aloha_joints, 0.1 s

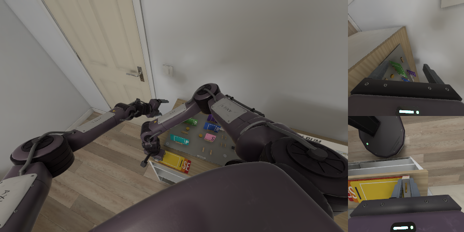R joints 73 16 -116 88 -59 -15 29, 387 -43 27, -1 0 -100, 73 68 -1, 19. L joints 73 2 -104 51 -15 16 -24, 622 -196 184, 24 -80 -55, 6 -56 83, 96. Torso joints 899. Base. Head -26 52. Camera 126 -34 754, 56 -27 -79, -44 -90 0
[1.265, 0.037, -1.807, 0.896, -0.266, 0.278, -0.417, 0.87, 1.277, 0.272, -2.021, 1.544, -1.033, -0.259, 0.512, 0.17, 0.899, 0.000, 0.000, 0.000, -0.450, 0.899]

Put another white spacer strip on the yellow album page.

[1.265, 0.036, -1.807, 0.896, -0.266, 0.278, -0.417, 0.87, 1.277, 0.272, -2.021, 1.544, -1.034, -0.259, 0.512, 0.29, 0.899, 0.000, 0.000, 0.000, -0.450, 0.899]
